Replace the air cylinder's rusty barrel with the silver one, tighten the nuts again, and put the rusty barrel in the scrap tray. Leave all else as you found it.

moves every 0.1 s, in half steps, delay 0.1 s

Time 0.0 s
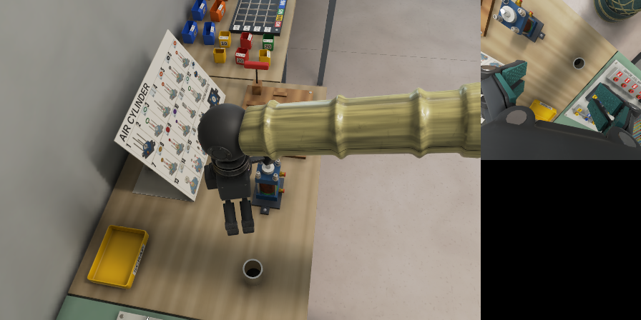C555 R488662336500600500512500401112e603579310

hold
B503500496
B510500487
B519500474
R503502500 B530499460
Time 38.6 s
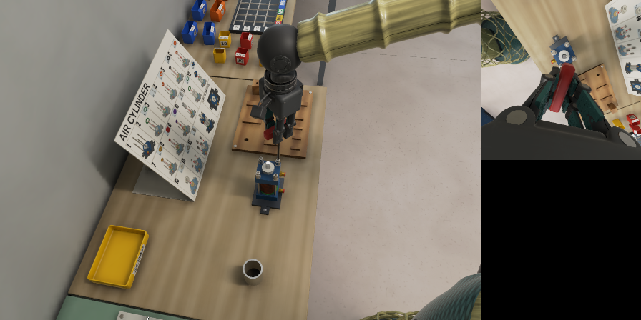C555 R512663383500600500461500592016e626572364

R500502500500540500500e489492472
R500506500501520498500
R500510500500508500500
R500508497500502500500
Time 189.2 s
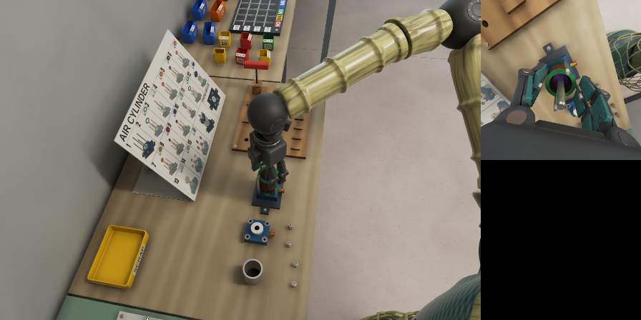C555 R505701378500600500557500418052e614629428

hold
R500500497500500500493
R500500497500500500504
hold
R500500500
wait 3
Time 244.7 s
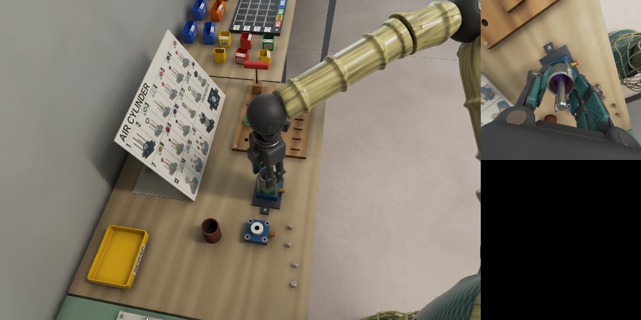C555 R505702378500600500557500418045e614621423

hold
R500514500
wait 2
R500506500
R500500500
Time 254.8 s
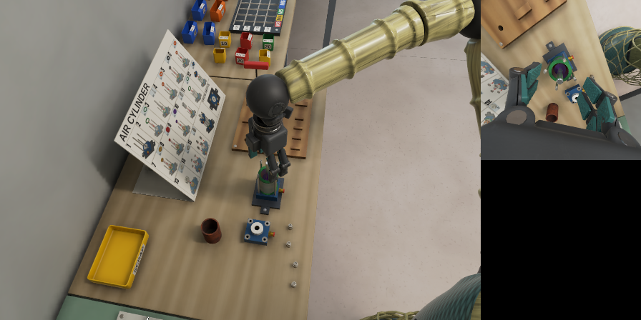C555 R503685374499600500547500412076e614612416

R457492405500566500500e441440431
R459508407500566500500e438446428
R461524414500564500500e439454430
R471554433499548502500e445476450
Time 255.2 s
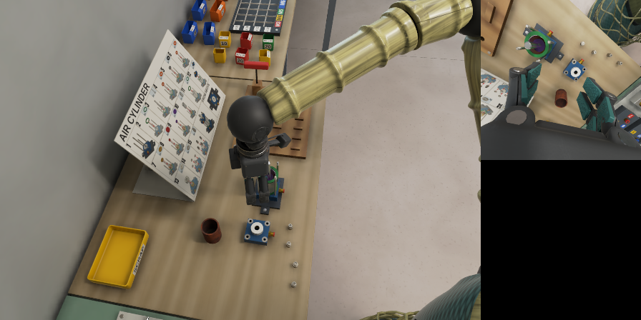C555 R495684355500600501501501400076e600600400

R483580459499528502500e453498475
R495592485499512502500e461512496
R498590499e468520507
R500568500e477518509
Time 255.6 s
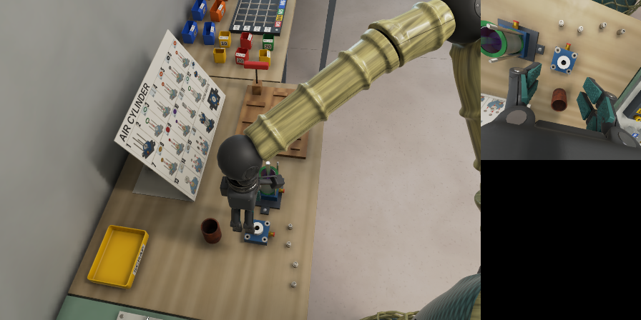C555 R491701347500600501482501402076e591601397

R501546498e485514505
R501522498
hold
R500498500500500500500
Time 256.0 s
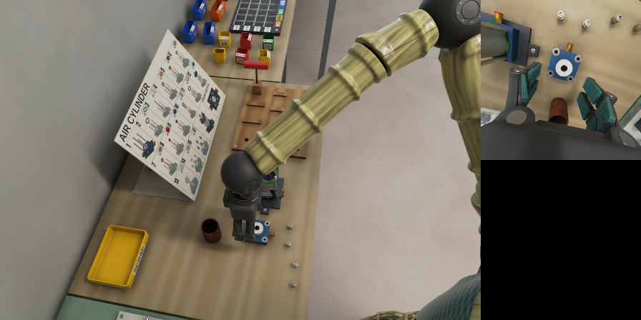C555 R491709347500600500482500402076e589603398

hold
hold
R500516500500500500492
R500532500
R500540500
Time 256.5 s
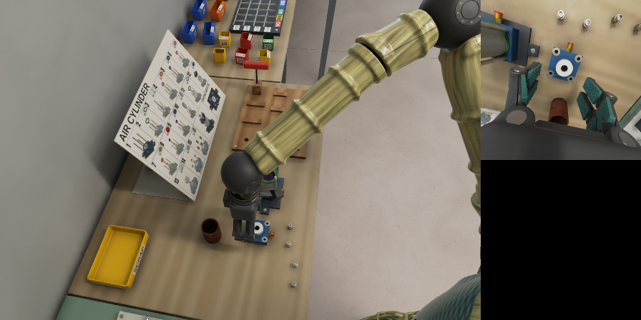C555 R491711347500600500482500402070e588603398

R500540500
R501536498e483514504
R500530497
R498518499
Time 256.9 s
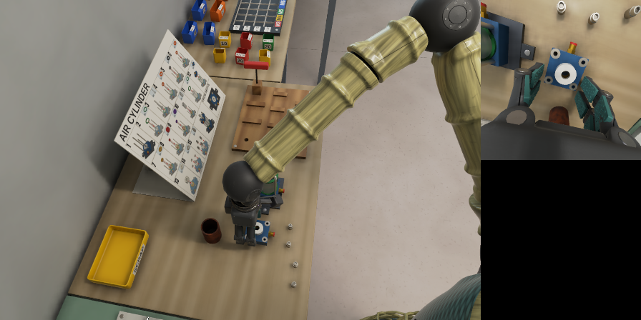C555 R491720347500600500482500402068e584606398

hold
hold
hold
R500500500500500500490
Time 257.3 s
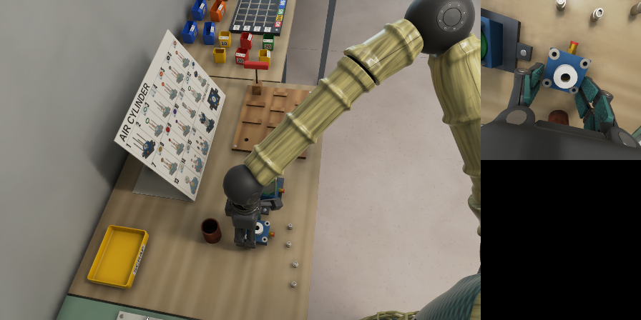C555 R491721347500600500482500402068e584606398

hold
hold
hold
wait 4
R500500500500500500490
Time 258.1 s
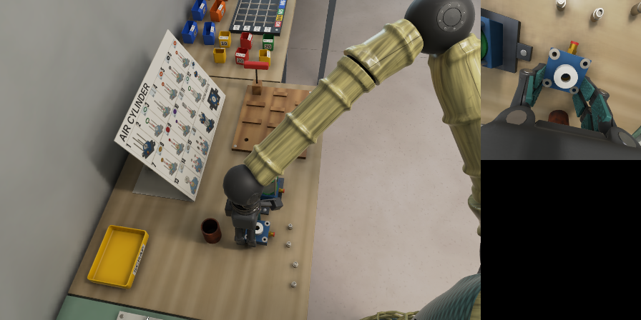C555 R491721347500600500482500402060e584606398

R500500500500500500490
R500500500500500500490
hold
R500490500
R500472500
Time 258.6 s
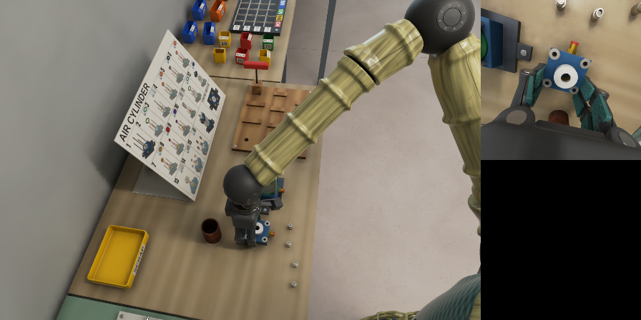C555 R491721347500600500482500402060e584606398

R501444498
R501416498e533480499
R501396498e538478498
R500390500e539476494
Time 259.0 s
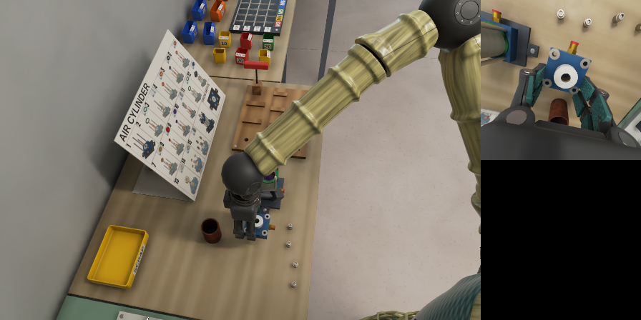C555 R491705347500600500482500402060e591602398

R500388506e539476491
R502392513e539478494
R509410539e543490508
R519442574e550506527
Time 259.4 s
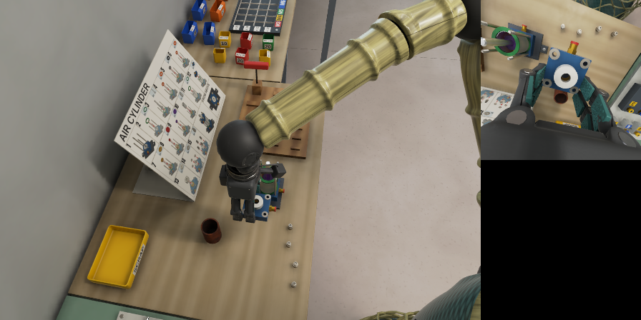C555 R492682351500600500482500402060e600597397

R525474597e554518541
R527490607e553524545
R526500596e547526540
R520508578
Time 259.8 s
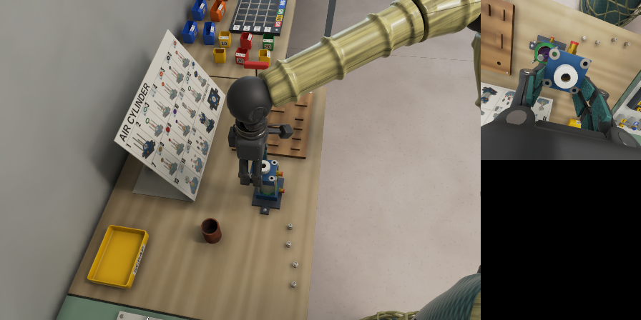C555 R498679373500600500482500402060e612602407

R514516551
R506520521
R500526503
R497530497
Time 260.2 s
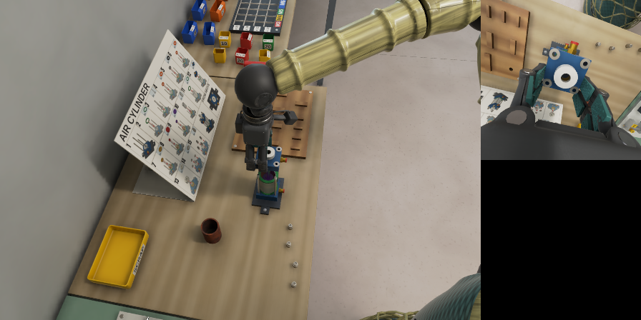C555 R499683380500600500482500402060e614605410

R500530497
R501528498e494512510
R501526498
R500524500
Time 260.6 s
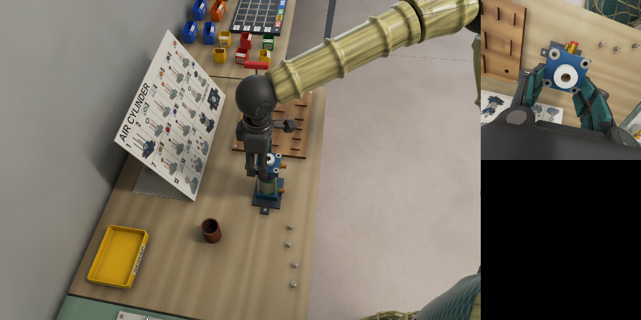C555 R499690380500600500482500402060e613607411

R500522500
R501520498
R500514500
hold
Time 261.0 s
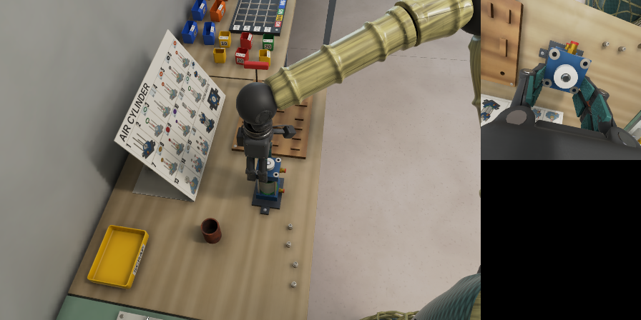C555 R499694379500600500482500402060e612608412

hold
hold
R498502499
R498506499
R500508500
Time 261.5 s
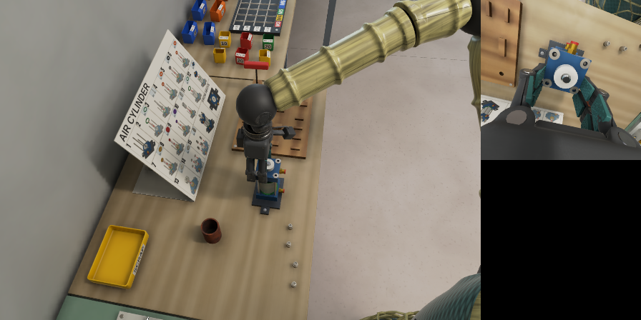C555 R499696379500600500482500402060e611608412

R500508500
hold
hold
hold
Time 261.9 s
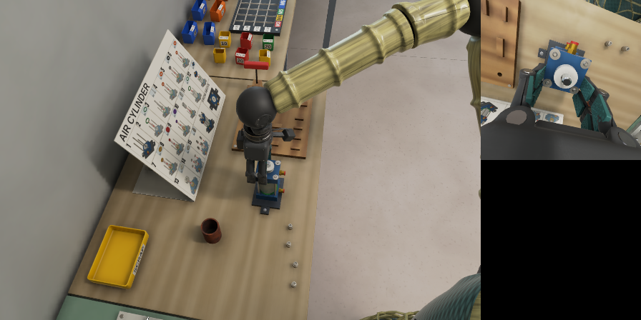C555 R499697380500600500482500402060e611608412

hold
hold
R501504498
R501508498
R500506500
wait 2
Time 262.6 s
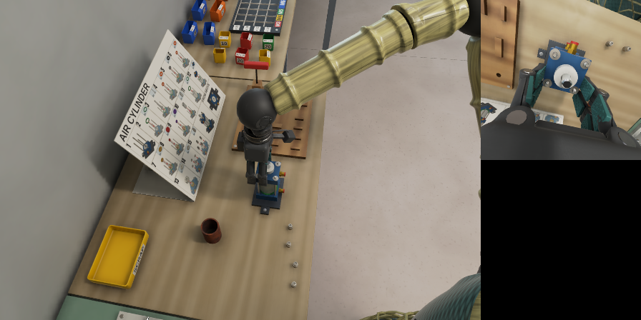C555 R499698380500600500482500402060e611608412

R501500498500500500514
hold
hold
hold
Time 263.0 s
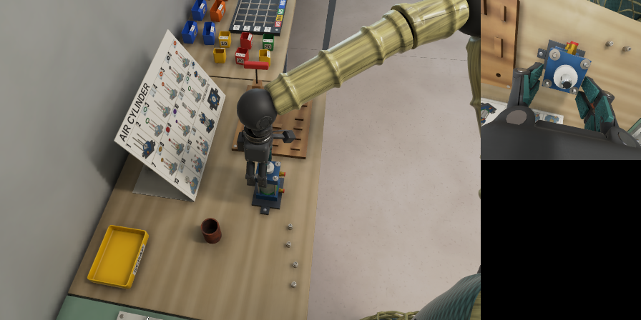C555 R499698379500600500482500402074e611608412

R498498499
R498490499
R500480500e504500501
R500474500e507500501
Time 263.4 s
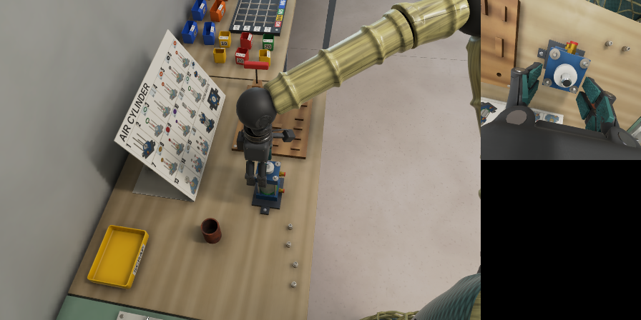C555 R499696379500600500482500402074e611608412

R500474500
R500484500
hold
hold
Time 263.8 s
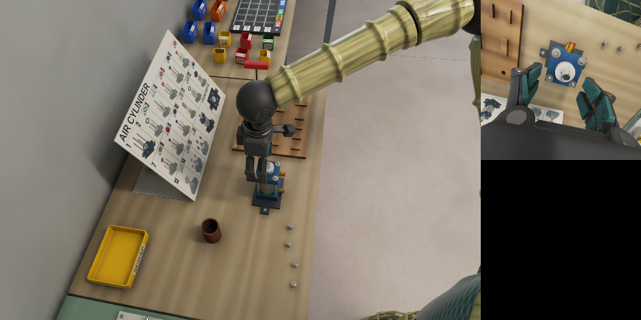C555 R499693380500600500482500402074e612607412

hold
R500484497500500500460
R502466494500500500460
R510454479500500500460
R521452460500500500470e517480486
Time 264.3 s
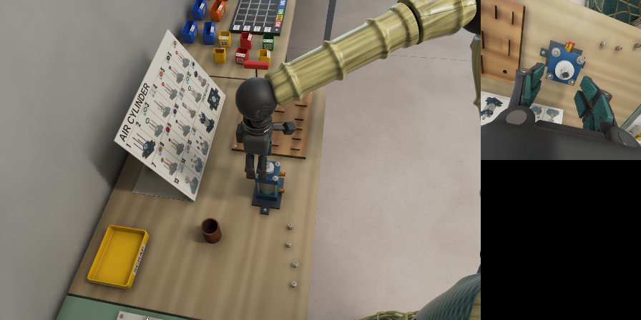C555 R500688379500600500482500402043e614605410

R535468435e521478484
R545488417e520476480
R548498410e517476477
R547504414e513478479
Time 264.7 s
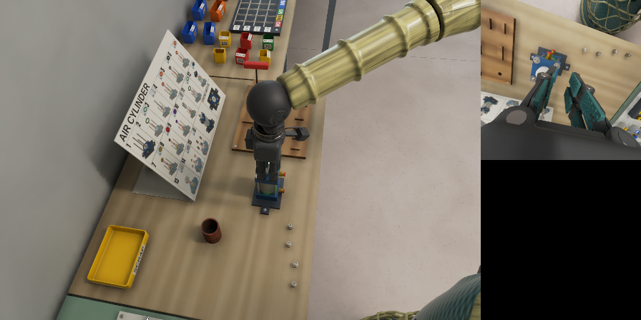C555 R508683364499600501482500402026e618600406

R537534432e500488487
R525566453e484500497
R511590478e471512507
R504598493498500499500e464518511
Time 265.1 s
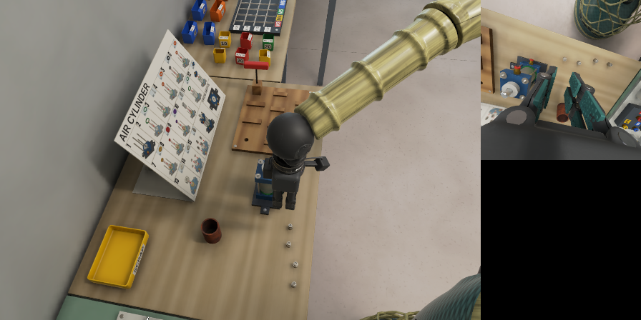C555 R515692351499600501482501402026e616599404

R501594498e461520512
R500584500e464518509
R500564500e471514507
R501544498e480510504
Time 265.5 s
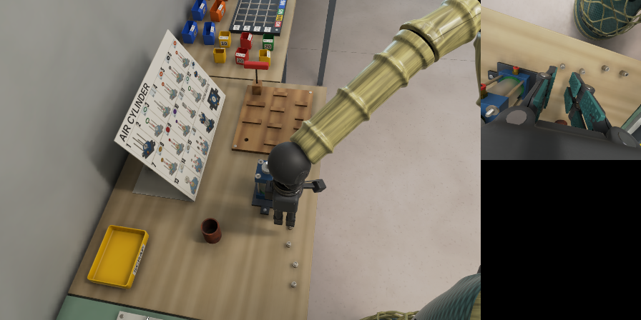C555 R515712351500600500482500402026e608603406

R500520500
hold
hold
hold
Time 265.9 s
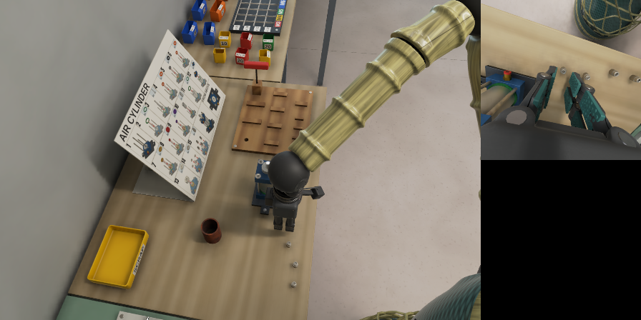C555 R515716351500600500482500402026e607603406

R500500497
hold
hold
hold
R500514500
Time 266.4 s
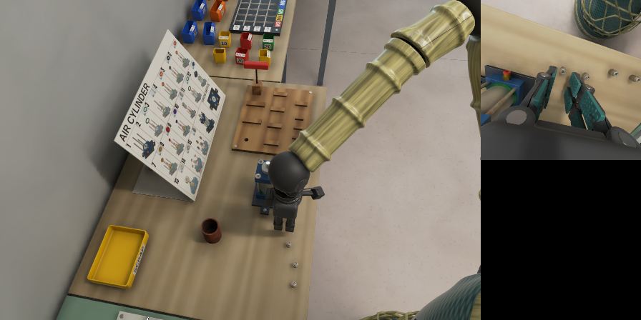C555 R515716351500600500482500402026e607603406

R500530500
R500536500
R500530500
R500518500
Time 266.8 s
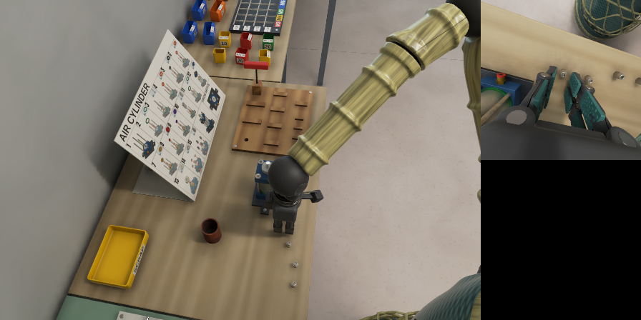C555 R515722351500600500482500402026e603604406

hold
hold
hold
R500498497500500500474
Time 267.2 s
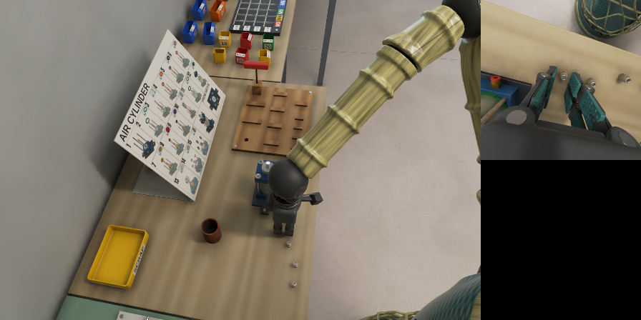C555 R515723351500600500482500402026e603604406

Re499506504
R500500500
hold
hold
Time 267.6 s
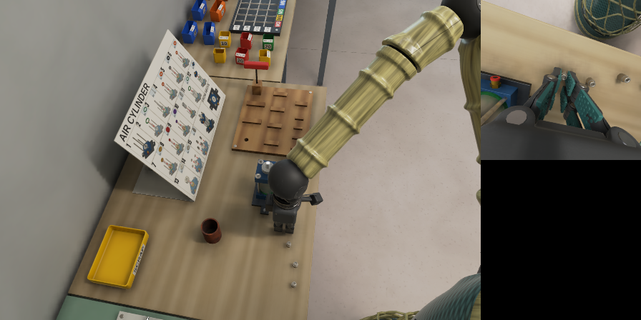C555 R515723351500600500482500402011e603605407

hold
R500484500
R500462500
R500434497e532486496
R500414497e541482495
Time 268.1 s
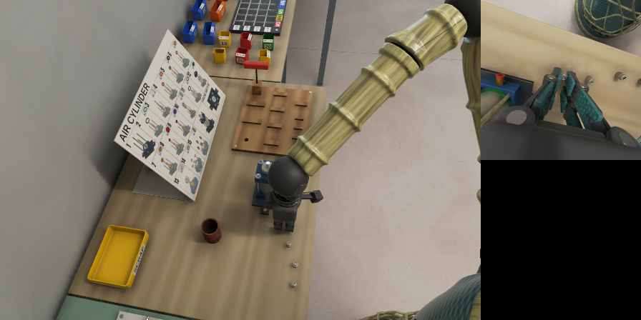C555 R515718351500600500482500402011e607603406

R500400500e543480492
R500394500e543480490
R497394500500496500500e538484490
R492400506500486500500e528492495
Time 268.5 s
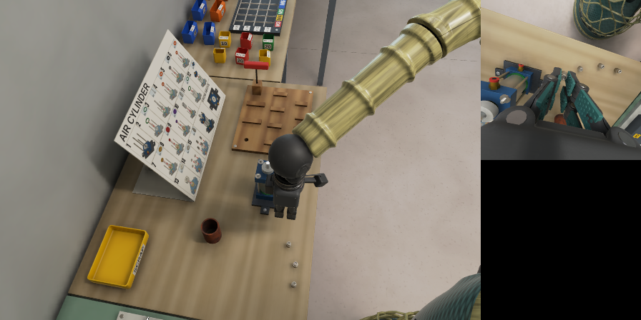C555 R515696351499600500482500402011e617599404

R480434520501460498500e505514515
R470472532501434498500e481536534
R461496540498422499500e472548542
R462500541500420500500e472550542
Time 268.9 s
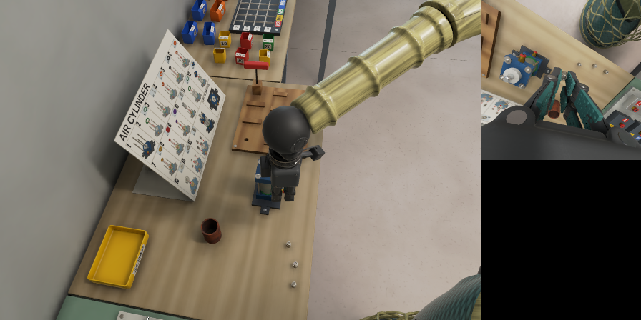C555 R510684356500600500517500402011e615605410

R465500538502420501500e473548538
R463502537502420501500e473544532
R462504538500420500500e472544529
R464506535500424500500e475542526
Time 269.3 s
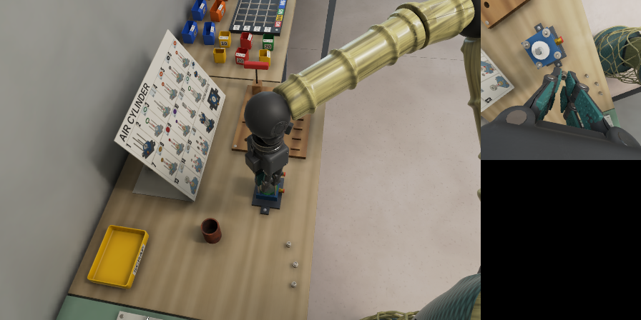C555 R502684365500600500570500428011e609615417

R474518528500440500500e479538522
R483532517500460500500
R491532508500478500500
R497524503
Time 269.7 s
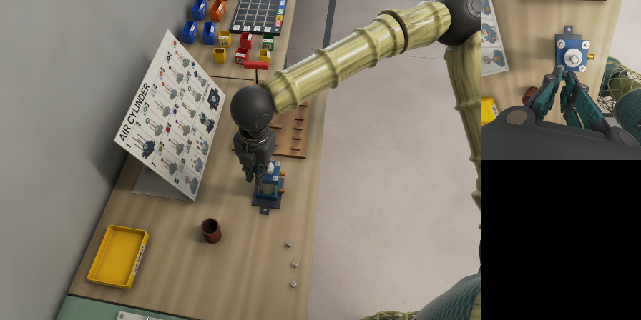C555 R497689370501600500592499461011e605622421

R500518500
R501514498
hold
hold
